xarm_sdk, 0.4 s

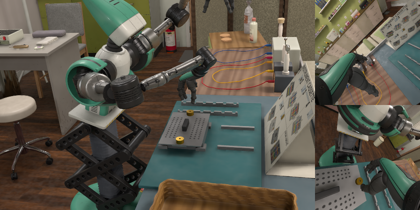R 439 -55 128, 1 0 -100, -82 57 0, 43, tips 15 18 125, 23 76 126, 7 76 125, -10 40 66, -21 39 60. L 481 281 410, 0 0 -100, -100 0 0, 96, tips 15 12 123, 21 -106 124, 4 -106 125, -13 -107 122, -28 -104 102. Base. Camera 893 -1366 765, -37 82 -43, 92 38 -8
right.set_servo_cartesian([439.2, -54.9, 127.9, -179.8, 0.3, -124.7])
right.set_gripper_position(382)
right.move_thumb(15.0, 17.8, 124.7)
right.move_index(23.4, 75.8, 125.8)
right.move_middle(6.6, 76.1, 125.4)
right.move_ring(-9.7, 40.1, 65.7)
right.move_little(-21.4, 38.9, 59.9)
left.set_servo_cartesian([480.7, 280.5, 409.8, 180.0, -0.1, -89.9])
left.set_gripper_position(850)
left.move_thumb(15.1, 12.0, 123.1)
left.move_index(21.1, -105.7, 124.2)
left.move_middle(4.0, -106.2, 125.3)
left.move_ring(-12.5, -106.9, 121.5)
left.move_little(-28.1, -104.4, 102.2)
base.move(0.0, 0.0, 0.0)

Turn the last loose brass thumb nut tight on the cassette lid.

right.set_servo_cartesian([419.9, -74.5, 201.6, -179.8, 0.2, -124.7])
right.set_gripper_position(527)
right.move_thumb(15.1, 9.4, 124.7)
right.move_index(23.4, 83.9, 125.8)
right.move_middle(6.6, 84.2, 125.3)
right.move_ring(-9.7, 40.1, 65.4)
right.move_little(-21.2, 38.9, 60.0)
left.set_servo_cartesian([480.5, 280.4, 409.5, 180.0, 0.0, -89.9])
base.move(0.1, 0.1, 0.0)
